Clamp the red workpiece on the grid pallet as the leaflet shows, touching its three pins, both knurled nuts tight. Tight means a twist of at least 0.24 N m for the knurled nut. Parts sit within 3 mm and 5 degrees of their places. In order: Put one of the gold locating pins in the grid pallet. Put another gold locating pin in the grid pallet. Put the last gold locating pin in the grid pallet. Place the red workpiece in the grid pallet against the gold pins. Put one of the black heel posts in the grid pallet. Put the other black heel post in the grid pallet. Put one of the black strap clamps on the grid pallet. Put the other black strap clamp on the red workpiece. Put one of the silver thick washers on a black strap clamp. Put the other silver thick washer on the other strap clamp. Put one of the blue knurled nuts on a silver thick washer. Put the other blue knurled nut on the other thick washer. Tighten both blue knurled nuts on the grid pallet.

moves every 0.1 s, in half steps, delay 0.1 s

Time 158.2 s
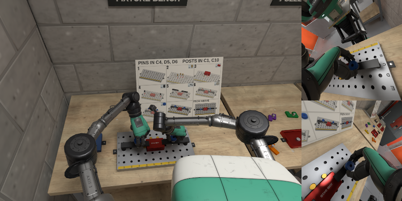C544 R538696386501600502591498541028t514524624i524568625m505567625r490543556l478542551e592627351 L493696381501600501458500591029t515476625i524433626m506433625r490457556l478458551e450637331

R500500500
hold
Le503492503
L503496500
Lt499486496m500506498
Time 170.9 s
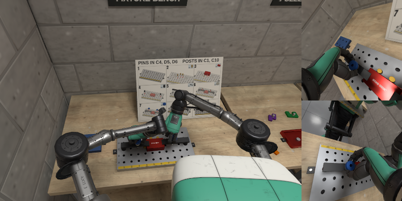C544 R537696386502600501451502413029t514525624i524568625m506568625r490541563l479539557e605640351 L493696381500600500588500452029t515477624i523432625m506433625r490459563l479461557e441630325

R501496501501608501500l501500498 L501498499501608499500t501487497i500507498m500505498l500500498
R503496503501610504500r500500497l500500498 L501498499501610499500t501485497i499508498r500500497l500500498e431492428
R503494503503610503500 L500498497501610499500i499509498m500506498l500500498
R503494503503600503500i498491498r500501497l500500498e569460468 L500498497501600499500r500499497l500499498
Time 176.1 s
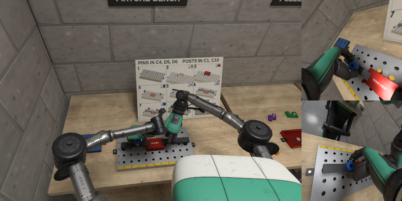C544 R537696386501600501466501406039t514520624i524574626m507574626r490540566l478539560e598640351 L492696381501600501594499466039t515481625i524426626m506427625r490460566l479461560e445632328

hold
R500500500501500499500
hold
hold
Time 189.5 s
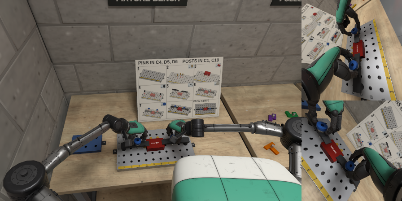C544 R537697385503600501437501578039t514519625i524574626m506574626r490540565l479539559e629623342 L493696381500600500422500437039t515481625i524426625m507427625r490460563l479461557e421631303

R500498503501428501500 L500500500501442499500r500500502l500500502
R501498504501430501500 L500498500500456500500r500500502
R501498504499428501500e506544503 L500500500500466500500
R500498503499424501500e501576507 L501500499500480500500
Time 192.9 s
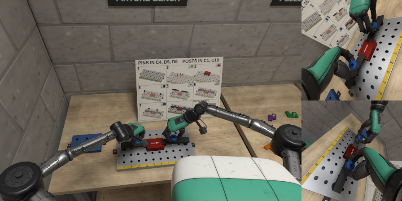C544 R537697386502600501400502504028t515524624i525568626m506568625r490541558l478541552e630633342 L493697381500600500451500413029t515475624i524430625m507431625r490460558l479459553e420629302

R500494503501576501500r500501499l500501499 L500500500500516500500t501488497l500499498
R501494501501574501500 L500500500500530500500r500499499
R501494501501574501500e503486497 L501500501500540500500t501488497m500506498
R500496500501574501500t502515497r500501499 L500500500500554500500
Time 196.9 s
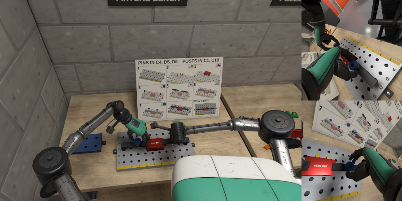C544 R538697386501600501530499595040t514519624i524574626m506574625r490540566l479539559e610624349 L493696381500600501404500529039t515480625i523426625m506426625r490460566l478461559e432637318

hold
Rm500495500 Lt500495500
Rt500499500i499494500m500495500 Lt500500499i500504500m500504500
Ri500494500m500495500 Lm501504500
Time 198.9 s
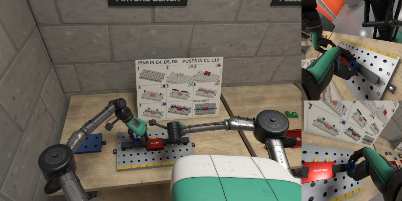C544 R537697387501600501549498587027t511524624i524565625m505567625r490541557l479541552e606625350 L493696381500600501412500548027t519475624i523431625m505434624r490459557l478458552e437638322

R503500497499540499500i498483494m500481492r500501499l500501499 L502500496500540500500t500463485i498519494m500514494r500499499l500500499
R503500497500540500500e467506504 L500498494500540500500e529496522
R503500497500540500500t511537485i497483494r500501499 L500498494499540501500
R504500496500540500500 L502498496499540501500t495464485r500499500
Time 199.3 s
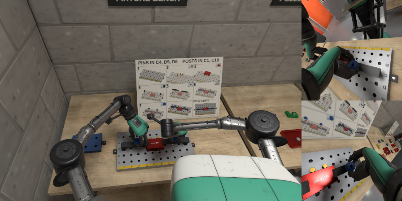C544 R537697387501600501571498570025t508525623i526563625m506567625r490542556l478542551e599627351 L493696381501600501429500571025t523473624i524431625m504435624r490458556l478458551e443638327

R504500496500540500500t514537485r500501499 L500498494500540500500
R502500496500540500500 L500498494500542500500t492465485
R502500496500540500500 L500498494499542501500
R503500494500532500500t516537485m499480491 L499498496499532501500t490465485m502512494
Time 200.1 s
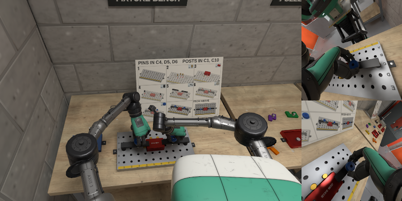C544 R537697387501600502590498543025t508525624i526564625m505567625r490543556l478542551e593631351 L494697381501600500457500590025t523473624i524431625m504436624r490457556l478458551e451638331

Rt510520495i497491497m500490496 Lt495482495i499510498m501506498
Rt498500500i501499500m501500500 Lt501500500i500501500m500501500
Rt497500500i501500500m500501500 Lt501501500i500499500m499499500
Rt498499500i500501500m500502500 Lt500501500i500498500m500498500
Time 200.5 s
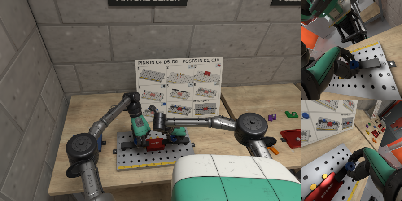C544 R538697387501600502590498543029t509522624i526565625m506568625r490543556l478542551e593631351 L494696381501600500457500590028t525476625i524430625m504435624r490457556l478458551e451638331

Rt499499499i500502500m499502500 Lt499501500i500498500m500498500
R500500497500502500500t499499499i500502499m500503500 Lt499501500i500497500m500497500
R499500499t502493499i500509499m500508500r500500503l500499503 Lt496508499i500493500m501492500r500501502l500501503
Rt505495501i499511500m501507500r500499503 Lt493508499i500495500m501490500r500502506
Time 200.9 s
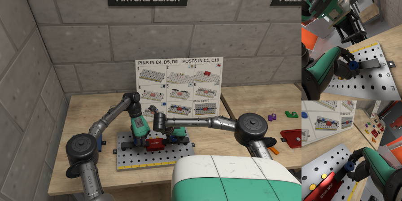C544 R538697386502600502591498542035t508520623i526569625m505572625r490543556l478541551e593631351 L493696381500600500458500591035t523478624i524427625m504431625r490457556l478458551e451638331

Rt506497501i497509500m501504500r500498507l501498506 Lt493505500i500498500m502493501r500501505l501502506
Ri498503501r500499504l500499504 Lt495500500r500501503l500501504
Rl500500502 Lm501500500r500500502l500500503
Rt501501500i500499500r500500502l500500502 Lr500500502l500500502
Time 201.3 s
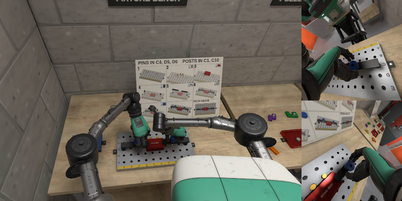C544 R538697386502600502591498541044t514517624i524577625m506576625r490541562l478540556e592631351 L493696381500600500458500591043t516482624i524424625m506424625r490459562l478460557e451638331

Lm500501500r500500502
Rr500500502 Lr500500502
Rt501500500r500500502l500500502 Lt499500500r500500502l501500501
R500486500 L501488499e497486497
R501464499l501500501e501472499 L501464499
R513448493503486503500r500499501e527438494 L489448491497486503500r500501501l500501501
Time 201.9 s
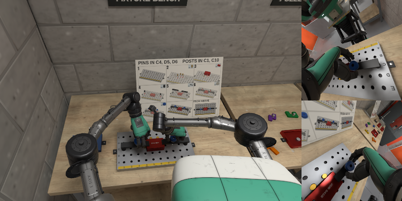C544 R537695386501600502591498541043t515518624i524576625m506576625r490541565l478539559e593629351 L493695381500600500458500591043t515482624i524424625m506424625r490459565l479460559e450636331

R536448482508462509500 L471450475491462508500
R557452473512440513500e620420469 L454454464486440511500
R570454466512428516500e651438452 L447454456483428514500e423480443
R574454462512426516500e667478434 L444456454481426515500e426478438
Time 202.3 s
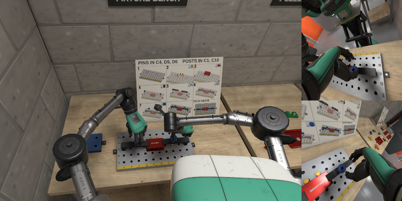C544 R546685383493599507574500567043t515518624i524576625m506576625r490540566l479539559e615614346 L486685375495600493432502574043t515482624i524424625m506424625r490460566l478461560e438632323

R572458465514428514500 L444458456480428514500e432478432
R560468470512440513500 L453470462483440511500e445490439
R544474480510456510500 L464476474489456508500
R526484489506474506500 L478484485493474504500
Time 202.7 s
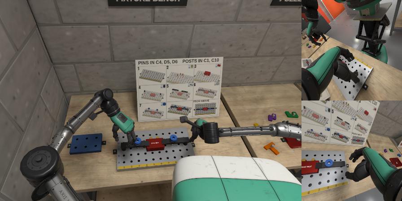C544 R559677376479597509534499594043t515518624i524576625m506576625r490540566l479539559e645617329 L476677366493597478406501534043t515482624i524424625m506424625r490460566l478461560e426629311

R510494496 L490492496496488501500
R503500500500498500500
hold
R500500500
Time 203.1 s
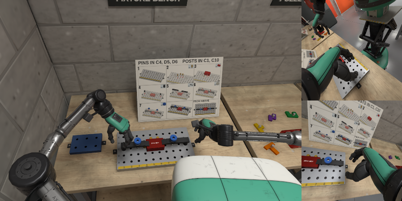C544 R561676375476597509527498596043t515518624i524576625m506576625r490540566l479539559e648618326 L474675365493596474403500526043t515482624i524424625m506424625r490460566l478461560e425629309

hold
hold
hold
hold
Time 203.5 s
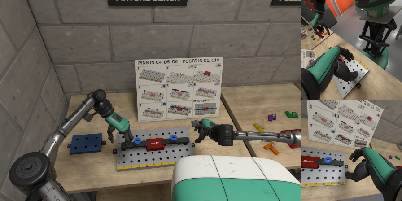C544 R561676375476597508527498596043t515518624i524576625m506576625r490540566l479539559e648618326 L474675365493596474404500526043t515482624i524424625m506424625r490460566l478461560e425629309

hold
hold
hold
hold
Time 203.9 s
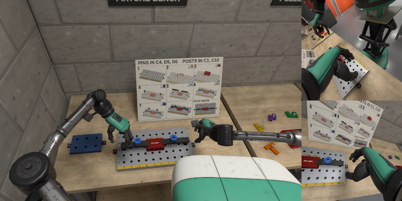C544 R561676375476597508527498596043t515518624i524576625m506576625r490540566l479539559e648618326 L474675365493596474404500526043t515482624i524424625m506424625r490460566l478461560e425629309

hold
hold
hold
hold
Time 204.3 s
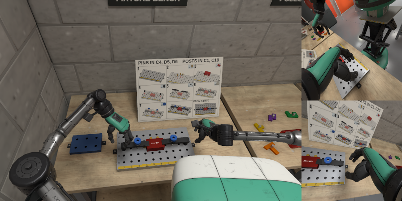C544 R561676375476597508527498596043t515518624i524576625m506576625r490540566l479539559e648618326 L474675365493596474404500526043t515482624i524424625m506424625r490460566l478461560e425629309

done
